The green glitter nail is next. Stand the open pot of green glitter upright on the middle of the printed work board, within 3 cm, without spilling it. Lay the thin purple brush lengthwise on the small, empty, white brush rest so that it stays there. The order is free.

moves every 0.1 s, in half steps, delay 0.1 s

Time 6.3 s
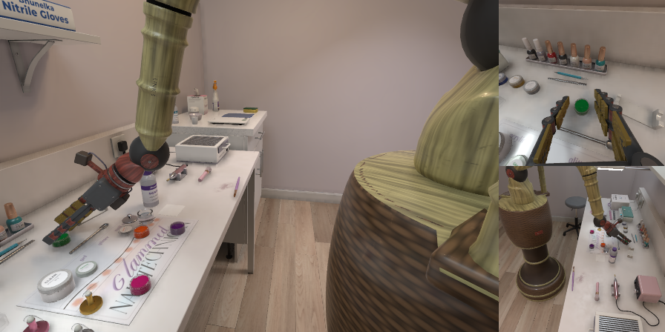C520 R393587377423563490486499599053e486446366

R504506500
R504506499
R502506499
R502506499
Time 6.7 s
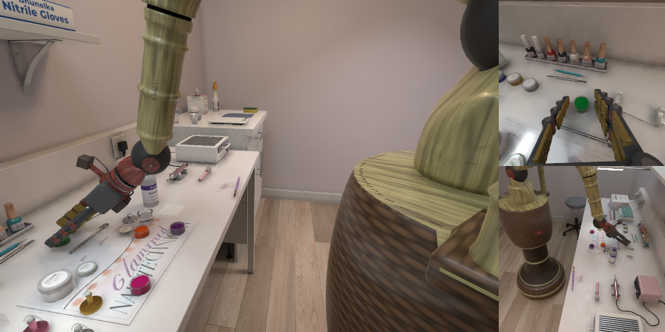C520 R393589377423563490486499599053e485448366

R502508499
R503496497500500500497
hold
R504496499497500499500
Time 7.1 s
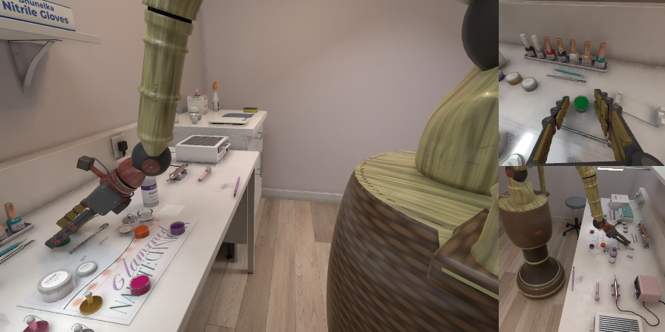C520 R393589377423563490486499599053e485448366

hold
hold
hold
R503496497500500500480
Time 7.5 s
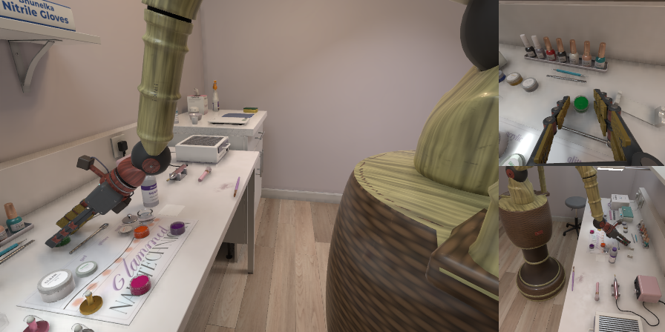C520 R393589377423563490486500599051e485448367

hold
hold
R502496499
hold
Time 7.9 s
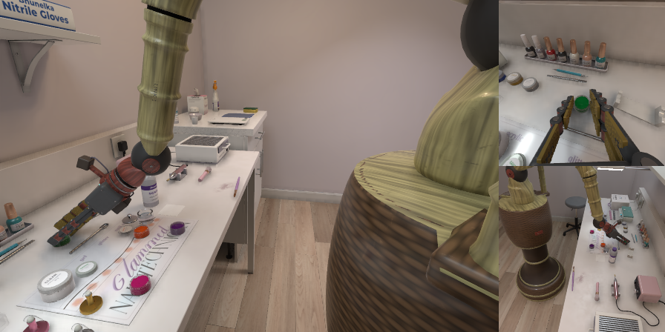C520 R393589377423563490486499599034e485448366

hold
R502496499500500500495
hold
R504484499
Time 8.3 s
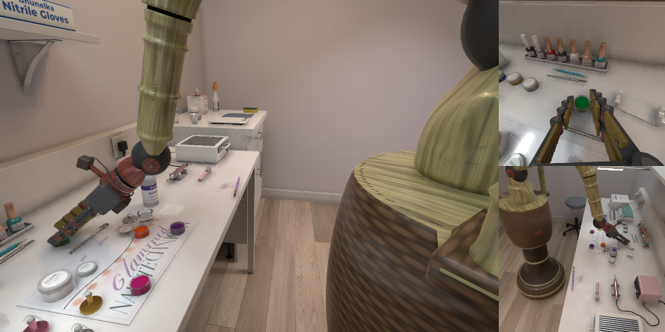C520 R393589377423563490486500599034e485448366

R507464497
R524444495
R547434489500498500500
R573440483498496501500
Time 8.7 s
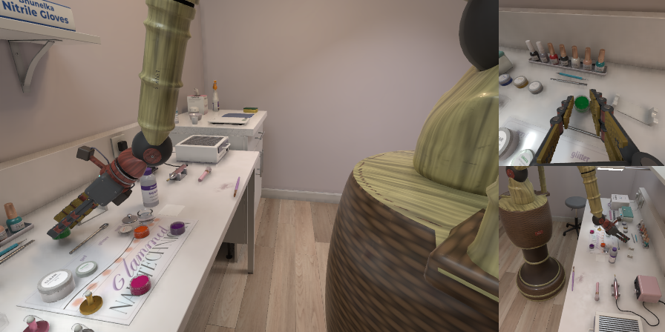C520 R396582376423563490486499599034e488442366

R590456479498494501500
R602478477500494500500
R604490476500494500500
R603504474500494500500
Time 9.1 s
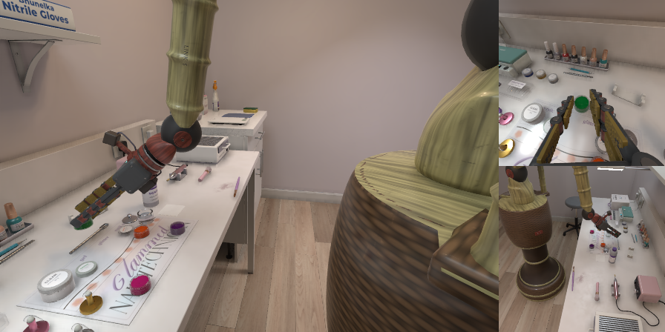C520 R414574372423563487483499599034e496431366

R602516475500494500500
R587530480500494500500
R565540486
R541546491
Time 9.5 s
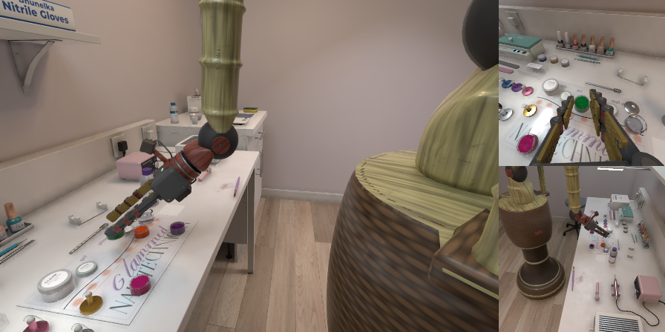C520 R433578368424563485480499598034e501430368

R521542494
R508526499
R506510498499500498500
hold
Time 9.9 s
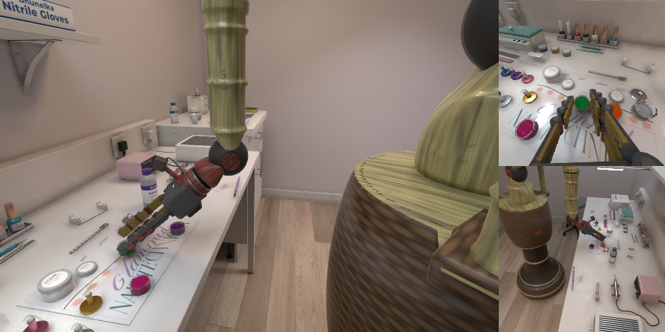C520 R436586367424563484479500598034e499438371

hold
hold
hold
hold
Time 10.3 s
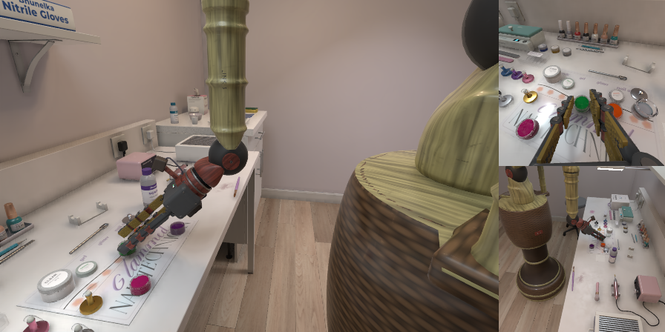C520 R436586367424563484479500598034e499437371

R503498501
R503500501
R503502501
R503504501
R503504501
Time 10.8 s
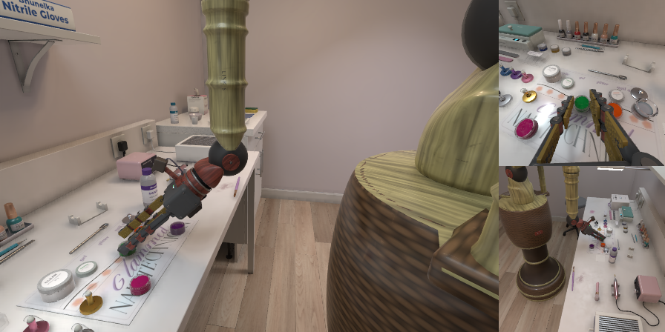C520 R436587367424563484479500598034e499438372

R503504501
R502504499
R502496499
hold
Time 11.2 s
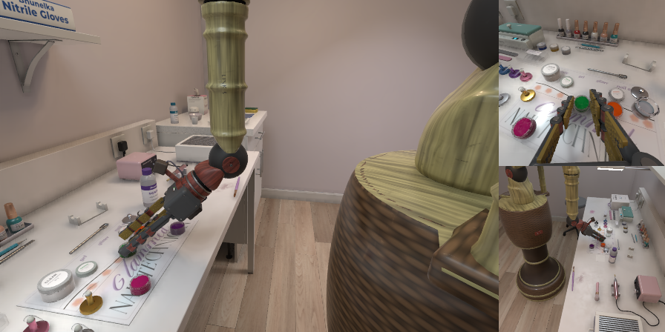C520 R436588367424563484479500598034e499440372

hold
hold
hold
hold
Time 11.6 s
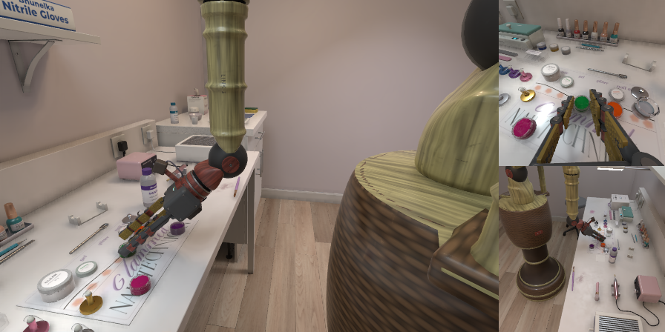C520 R436588367424563484479500598034e499439372

R504496499500500500514
hold
hold
R503496501501500502500
hold
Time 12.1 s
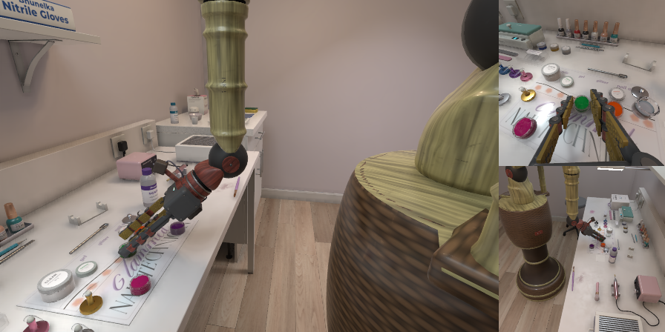C520 R436588367424563484479500598040e499439372

hold
hold
R503480503
R507456508
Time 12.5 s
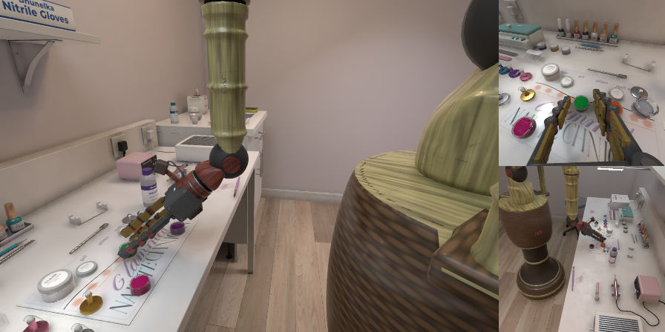C520 R437588367424563484479500598048e499439372

R520440531501494497500
R537438554502486493486
R547450574502478489500
R552466581504472483500
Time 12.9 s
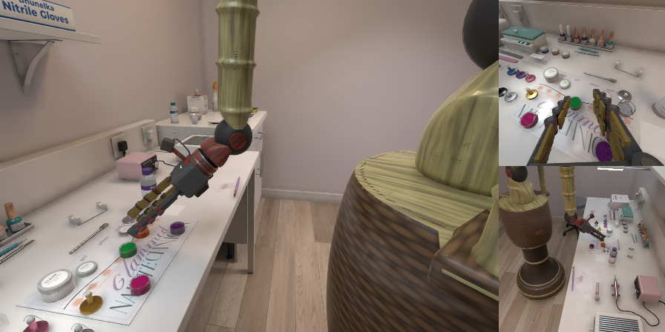C520 R441577375427565480474500596048e506430375

R551482579507466480500
R548492576509464479500
R548498572511466479500
R547500568512466481500
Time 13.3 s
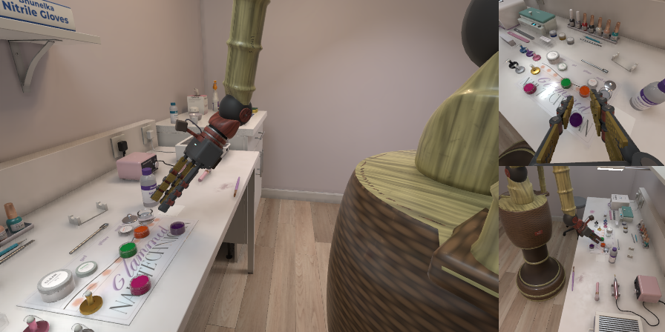C520 R450574390442575468452500588034e515423386

R544498567513466482500
R544500565514464482500
R543502563515464484500
R543502563517466483500
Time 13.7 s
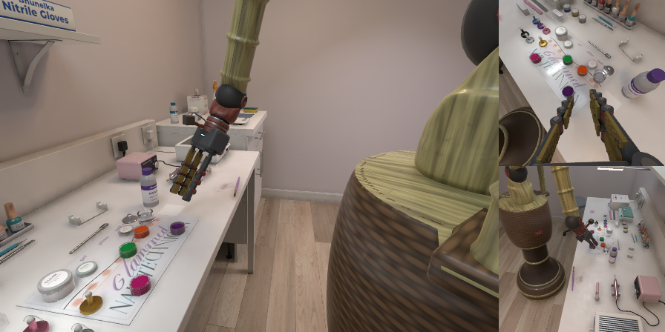C520 R459574404459584463433500574034e518422392

R543502563518466485500
R541498564518466485500
R543500563518464487500
R542500566519464489500
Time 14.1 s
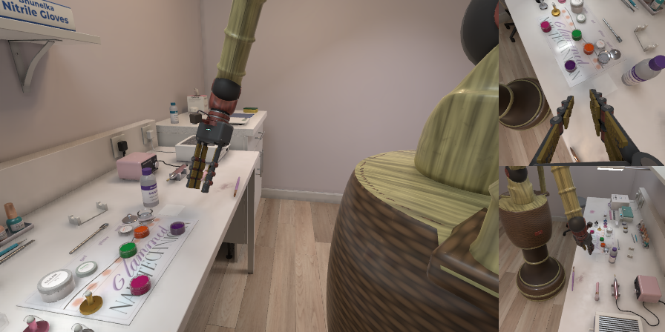C520 R466575415474590465419500558034e519422395

R544502565519464489500
R542502567520466490500
R545502569521466492500
R546504572521466492500
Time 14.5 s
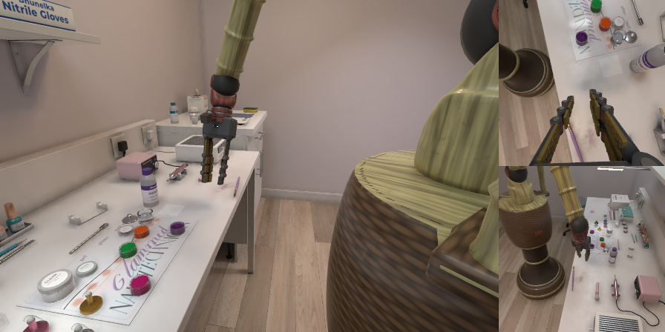C520 R475575430490596473406499534034e520423398

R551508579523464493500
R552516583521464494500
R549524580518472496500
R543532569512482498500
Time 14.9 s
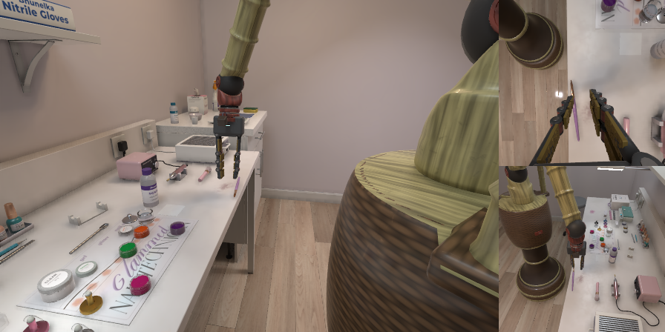C520 R485578446498599485401500511034e522425401

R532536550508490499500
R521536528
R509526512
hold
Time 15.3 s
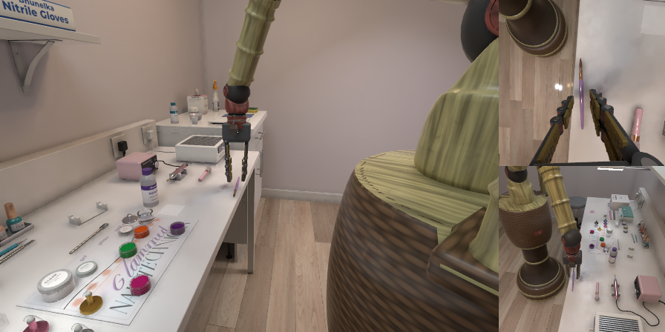C520 R490585455499599489400500505034e524431407

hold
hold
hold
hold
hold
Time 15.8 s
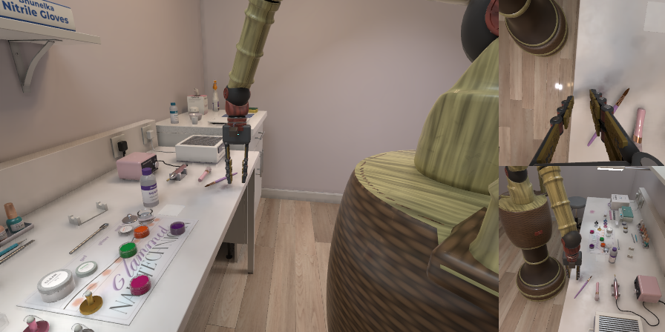C520 R490586455500599490400500505034e524432408

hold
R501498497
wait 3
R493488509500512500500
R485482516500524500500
